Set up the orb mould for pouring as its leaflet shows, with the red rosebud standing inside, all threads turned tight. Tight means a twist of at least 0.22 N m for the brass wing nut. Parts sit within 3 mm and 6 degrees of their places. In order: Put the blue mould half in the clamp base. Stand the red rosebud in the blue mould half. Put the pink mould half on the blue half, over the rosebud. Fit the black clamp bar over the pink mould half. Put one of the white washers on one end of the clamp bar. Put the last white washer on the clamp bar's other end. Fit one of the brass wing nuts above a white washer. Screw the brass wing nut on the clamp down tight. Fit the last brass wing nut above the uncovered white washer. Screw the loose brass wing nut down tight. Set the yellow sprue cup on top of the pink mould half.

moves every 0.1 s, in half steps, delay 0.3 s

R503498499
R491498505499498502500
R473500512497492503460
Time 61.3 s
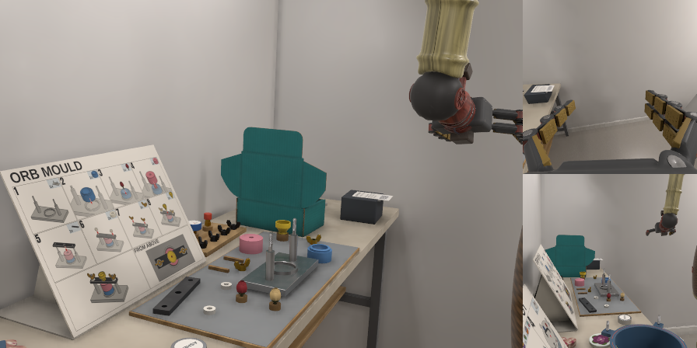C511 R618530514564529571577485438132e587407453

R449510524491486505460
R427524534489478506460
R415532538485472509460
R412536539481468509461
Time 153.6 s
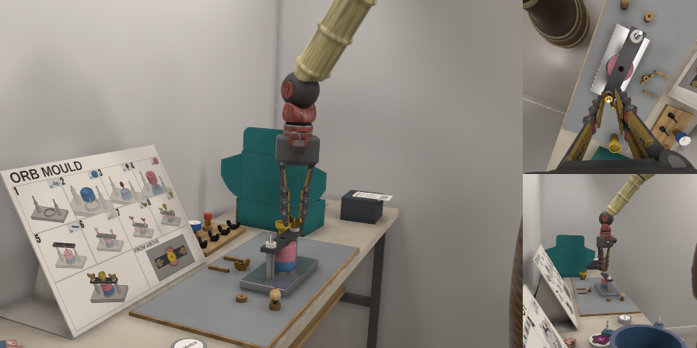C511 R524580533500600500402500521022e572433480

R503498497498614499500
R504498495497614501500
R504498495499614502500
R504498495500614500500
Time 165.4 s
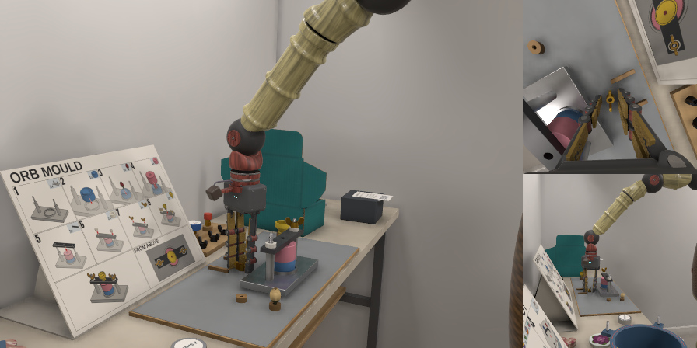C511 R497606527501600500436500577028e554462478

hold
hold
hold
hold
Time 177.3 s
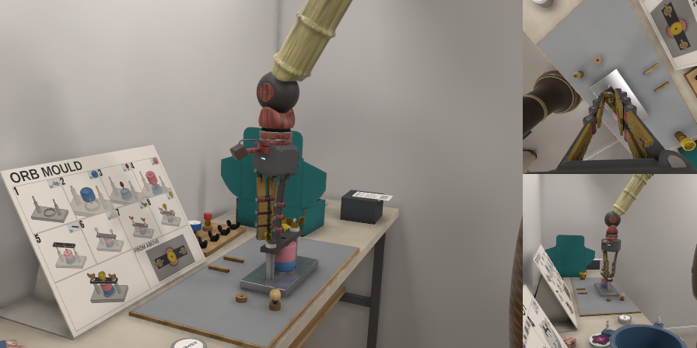C511 R511581503500600500468500595021e563428464

R503496499499574502500
R503496499500542500500
R503496499
R503496499500502500500
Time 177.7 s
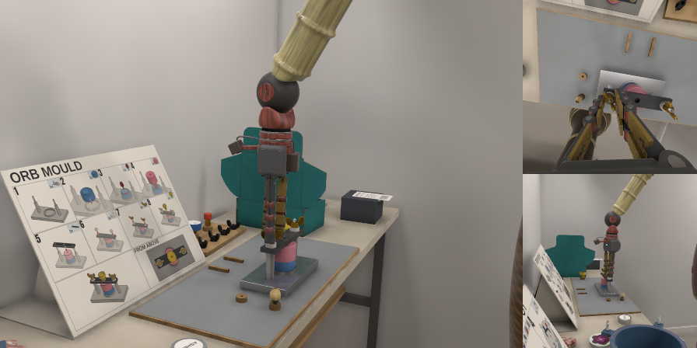C511 R511581503500600500535500594021e564428464

hold
R503496499500496500529
R503496499502472501500
R503496499502444501500
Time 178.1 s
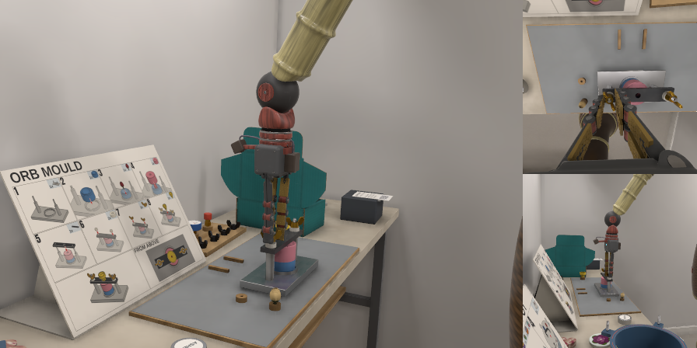C511 R511581503500600500542500591021e563429464

R503496499500416500500
R503496499500398500500
R502496501500390500500
R504496500501388498500
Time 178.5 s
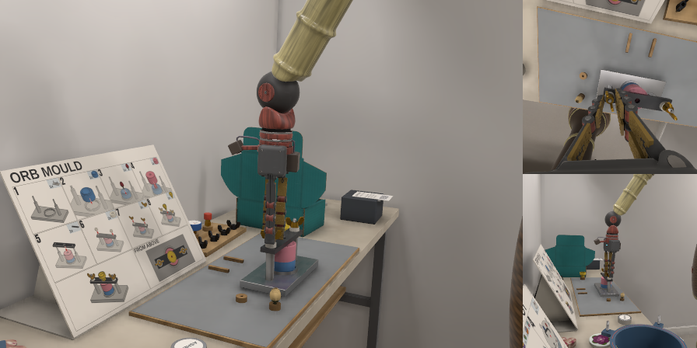C511 R511581503500600501515499599027e563428464

R504496500501386498500
R503496499500386500500
R503496499500386500500
R503496499500388500500
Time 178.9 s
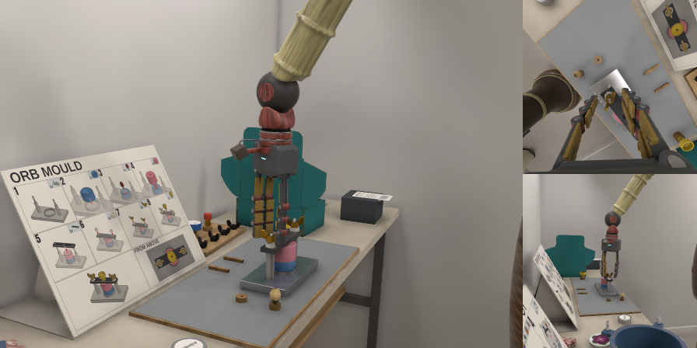C511 R511581503500600500432500573050e563428464

R503496499501388498500
R502496501501386498500
R503496499500386500500
R504498500500388500500
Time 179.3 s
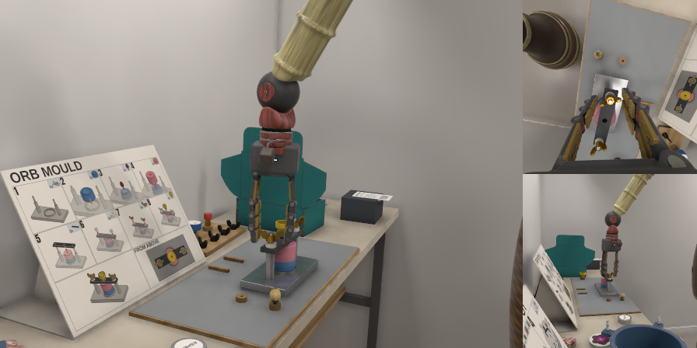C511 R511581503500600500400500510050e563428464

R504496500500388500500
R503496499500386500500
R502496501500386500500
R503496499503388499500
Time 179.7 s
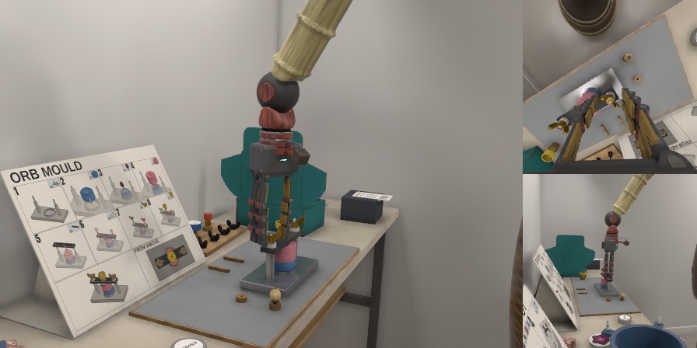C511 R511581503500600500425500433050e563428464

R503496499503388499500
R503496499500386500500
R503496499500386500500
R504496500500388500500
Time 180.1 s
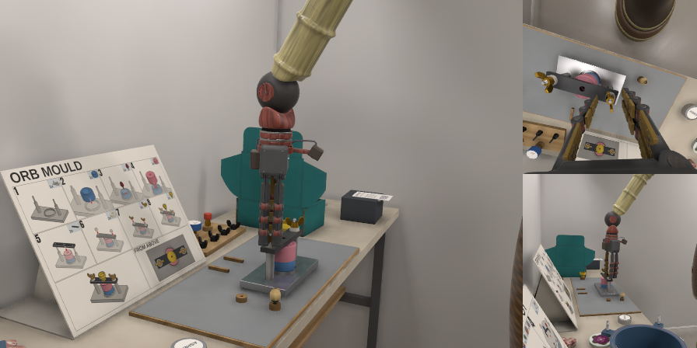C511 R511581503500600500509500400050e563428464

R503496499501388498500
R503498499501386498500
R503496499500386500500
R504496500500388500500
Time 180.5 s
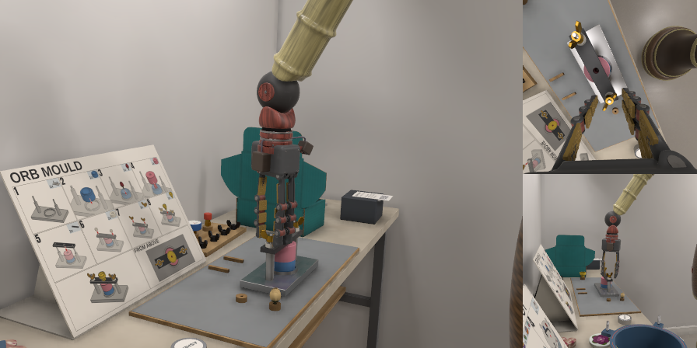C511 R511581503500600500572500431050e564428464

R504496500502388501500
R503496499500390500471
R503496499500404500500
R502496501500426500500
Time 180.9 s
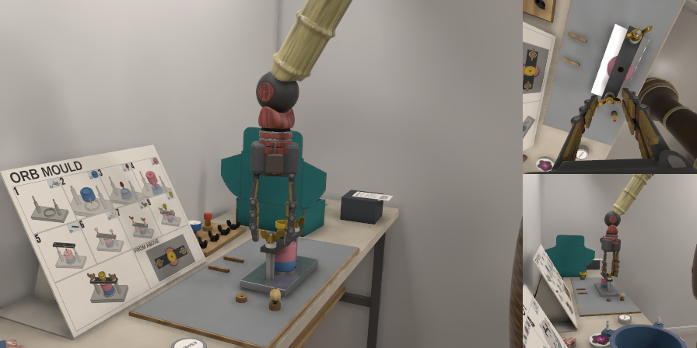C511 R511581503500600500600500506050e563428464

R503498499500458500500
R503496499
hold
hold
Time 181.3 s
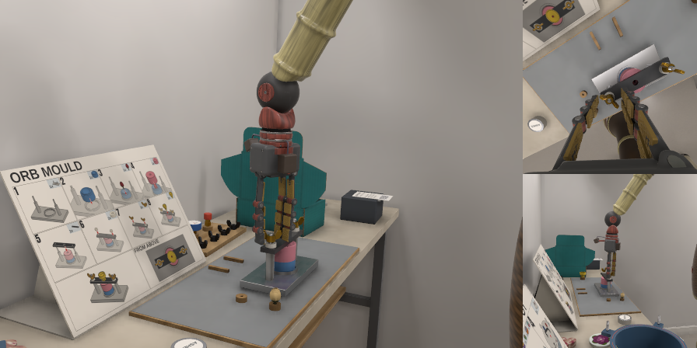C511 R511581503500600500576500565040e563429464

hold
hold
hold
hold
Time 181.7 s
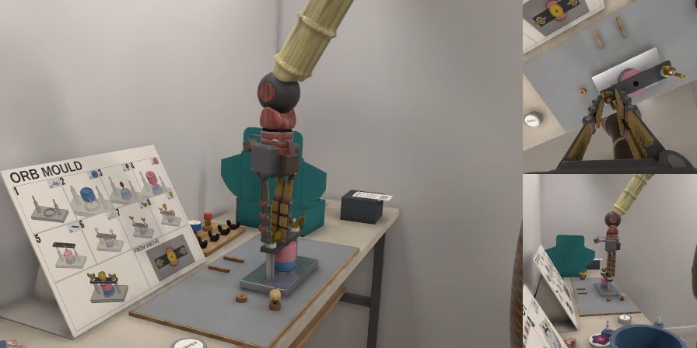C511 R512581503500600500575500566022e563429464

R500496500502528501500
R500496500501558503500
R501494498499586502500
R500494500499604502500
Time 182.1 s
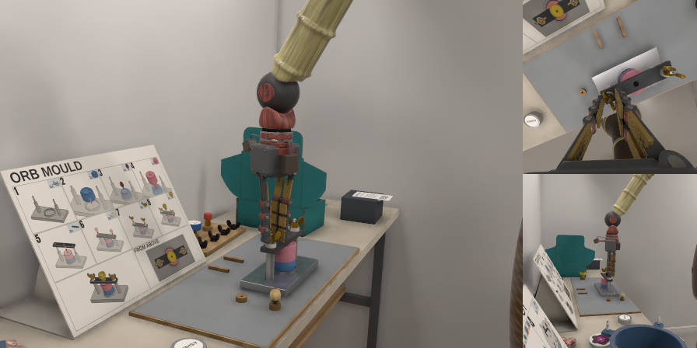C511 R511581503500600500576500565022e563429464

R500496500499614502500
R500496500499616502500
R502496501500616500500
R502496501500616500500
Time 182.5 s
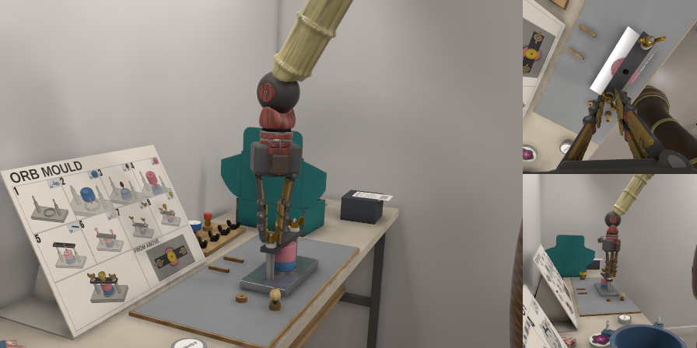C511 R511581503500600500600500496022e563428464

R501496503499616502500
R501496503501616503500
R501496503502616501500
R502494501500616500500
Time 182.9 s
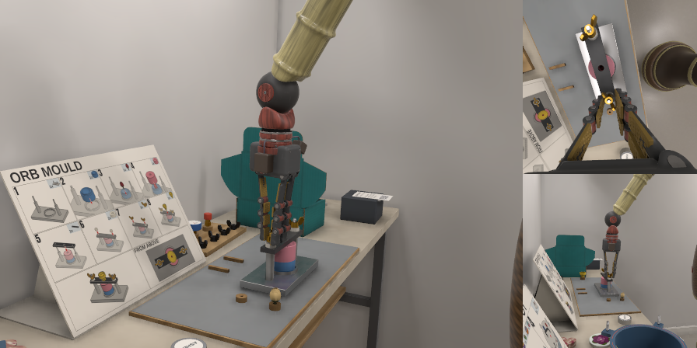C511 R511581503500600500572500431022e563429464

R504494502499614502500
R504494502499614502500
R504496500499616502500
R504498500499616502500
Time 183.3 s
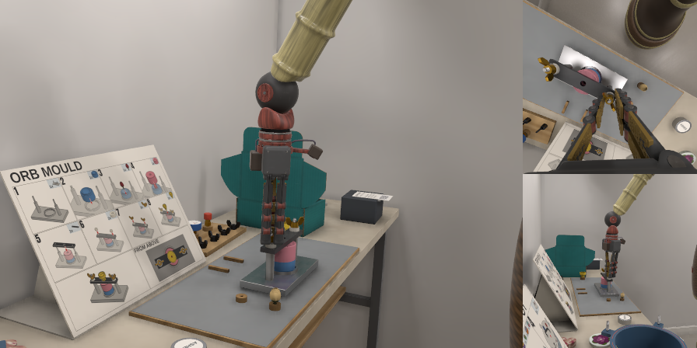C511 R511581503500600500488500401022e563429464

R504498500499614502500
R504496500500614500500
R504496500500614500500
R504496500499614502500
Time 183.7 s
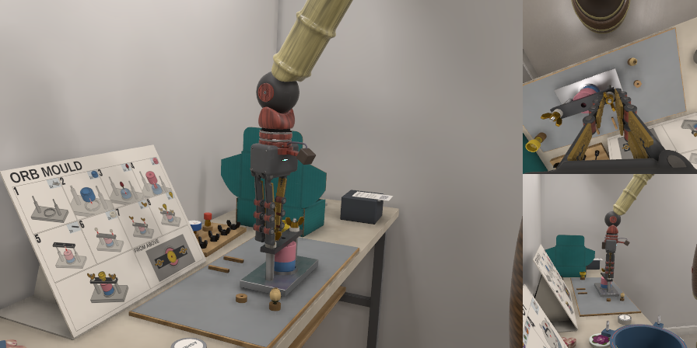C511 R511581503500600500425500434022e563429464

R504496500499614502500
R504496500499614502500
R505496498499612502500
R505496498500612500500
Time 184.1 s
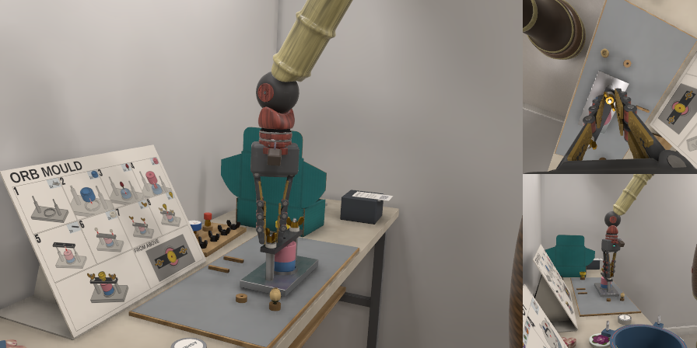C511 R511581503500600500402500522022e564429464

R503498497500614500500
R503498499499614502500
R503498497499614502500
R503496497499610502500
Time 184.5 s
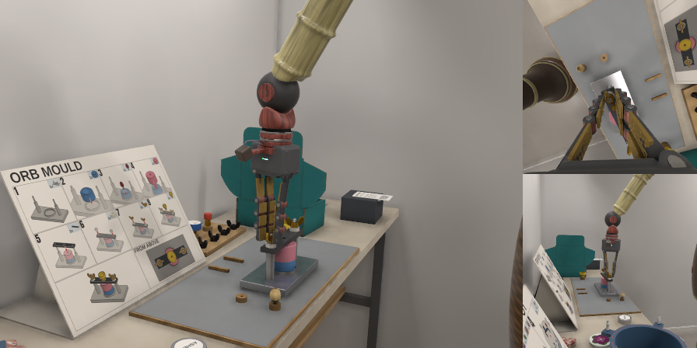C511 R511581504500600500441500580022e564429464

R503496499500594500500
R503496499500574500500
R503496499500544500500
hold
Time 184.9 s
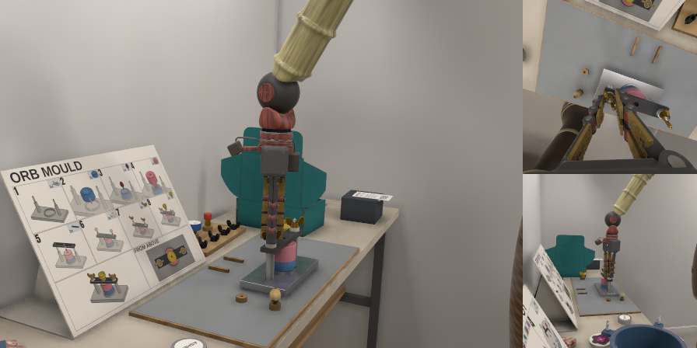C511 R511581503500600500517500599022e564429464

hold
hold
R503496499500472500528
R503496499500442500500
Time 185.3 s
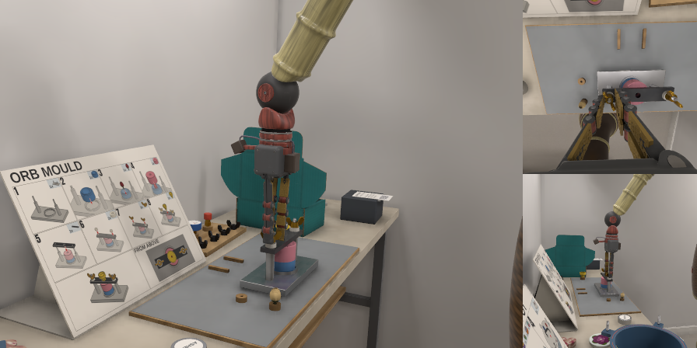C511 R511581503500600500542500591022e563429464

R503496499500414500500
R503496499500398500500
R503496499500388500500
R503496499500386500500
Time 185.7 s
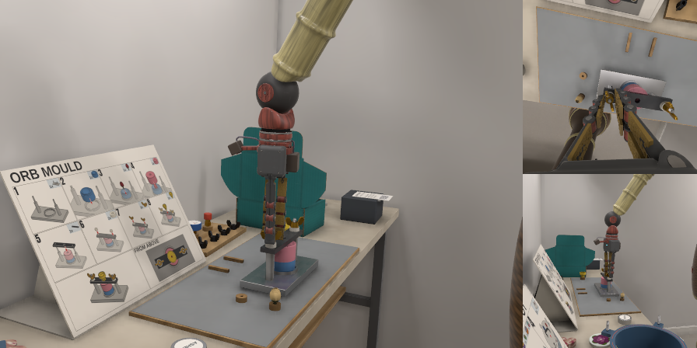C511 R511581503500600500516500599021e563429464

R504496500500386500500
R504496500500388500500
R503496499500388500500
R503496499501386498500
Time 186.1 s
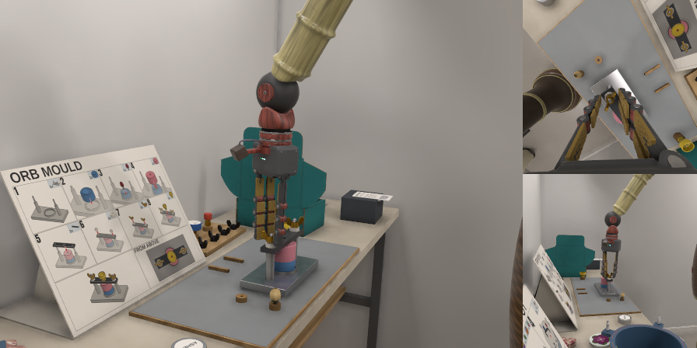C511 R511581503500600500431500573045e564429464

R502498501501386498500
R502498501500388500500
R503496499500388500500
R504494500500386500500
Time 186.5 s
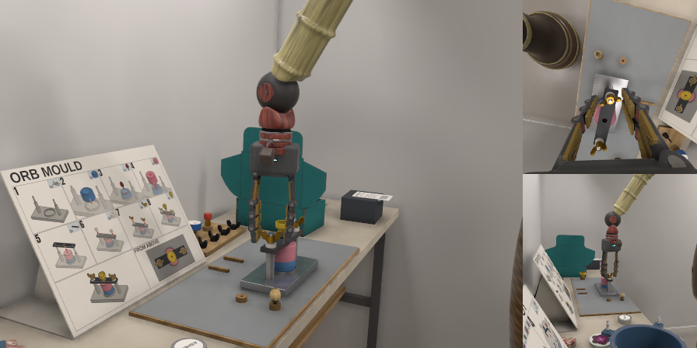C511 R511581503500600500400500499050e563429464

R504496500500386500500
R503496499500388500500
R503496499502388501500
R503496499503386499500
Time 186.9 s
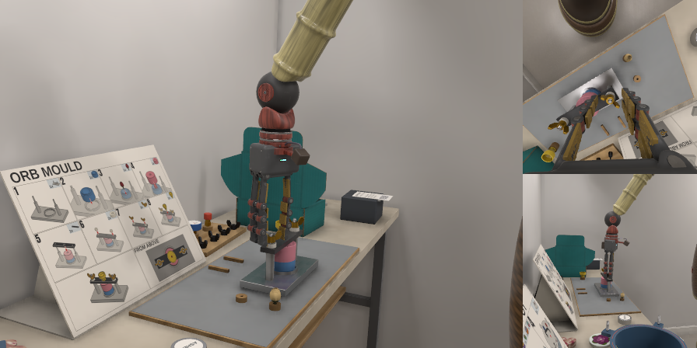C511 R511581503500600500426500433050e564429464

R503498499501386498500
R503498499500388500500
R503496499500388500500
R504494500500386500500
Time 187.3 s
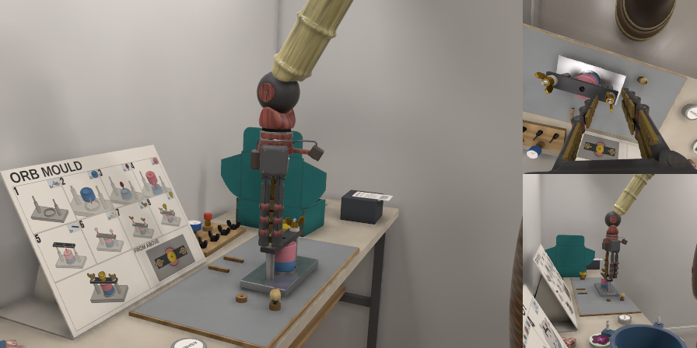C511 R511581503500600500499500400050e564429464

R503496499501386498500
R503496499502388501500
R503496499502388501500
R504496500500386500500
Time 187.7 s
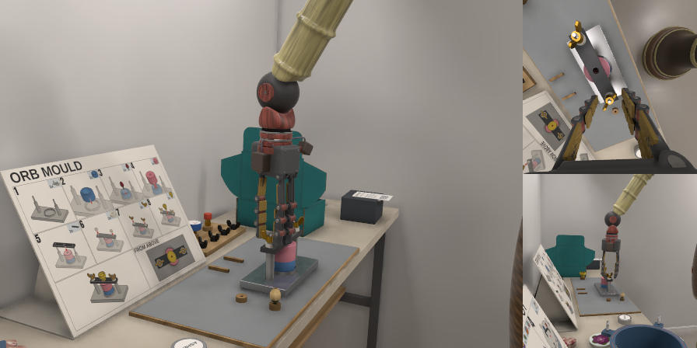C511 R511581503500600500573500431050e564429464

R503498499501386498500
R502498501501390498471
R503496499500406500500
R503496499500426500500
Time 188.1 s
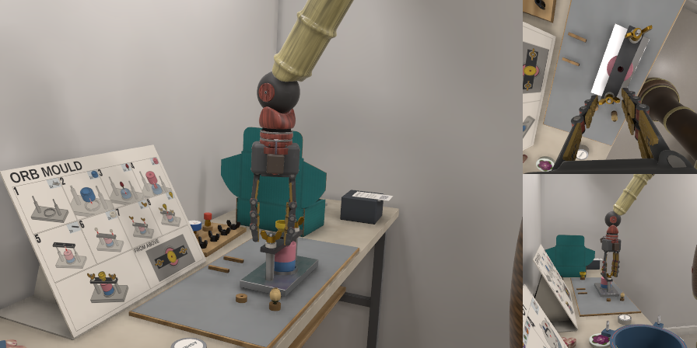C511 R511581503500600500600500507050e564429464

R503494499500458500500
R503496499
Re491502507
hold
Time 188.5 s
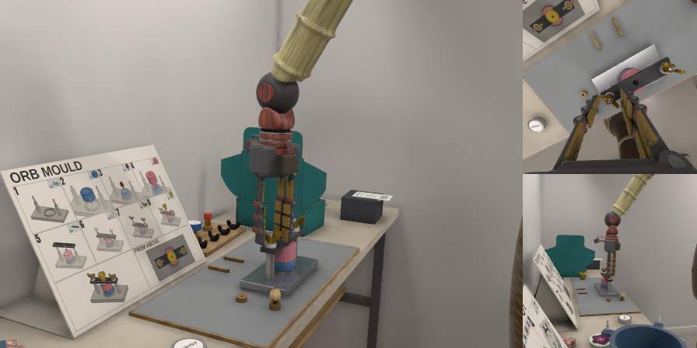C511 R511581503500600500576500565037e563429464

hold
hold
hold
hold
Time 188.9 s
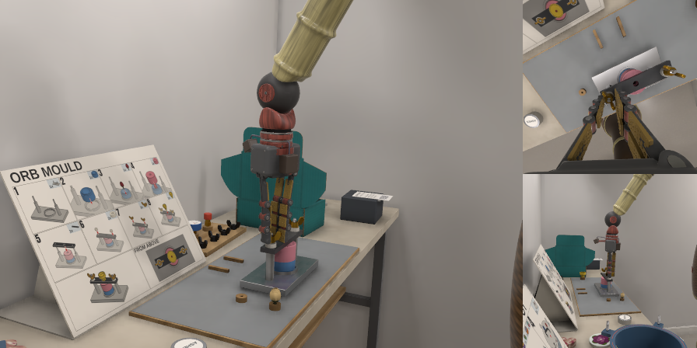C511 R511581503501600500575500566021e563429464

R502494501501528503500
R502494501501558503500
R503496499499586502500
R501496498499604502500
